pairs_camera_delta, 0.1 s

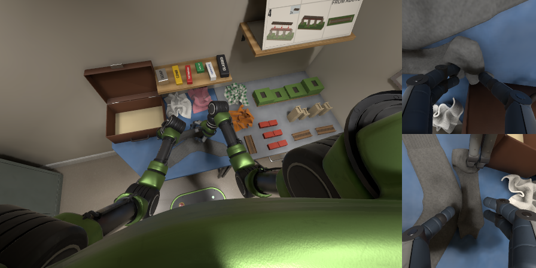R -33 -6 931, -60 19 78, -30 -95 0, 45, tips 0 -32 146, 12 31 146, -12 30 147. L -188 19 975, -1 20 98, -97 22 -5, 29, tips 0 24 146, 12 -22 146, -12 -23 147. Base. Camera 939, 0 -41 -91

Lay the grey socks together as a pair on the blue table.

R: position x=+7 y=-2 z=+2 rotation rx=+0.8 ry=-0.5 rz=+0.8 thumb thumb_x=+0 thumb_y=+0 thumb_z=+0 index index_x=+0 index_y=+0 index_z=+0 middle middle_x=+0 middle_y=+0 middle_z=+0 | L: position x=+12 y=-5 z=+5 rotation rx=-1.1 ry=-1.8 rz=+0.3 grip=+8 thumb thumb_x=+0 thumb_y=+4 thumb_z=+0 index index_x=+0 index_y=-4 index_z=+0 middle middle_x=+0 middle_y=-4 middle_z=+0
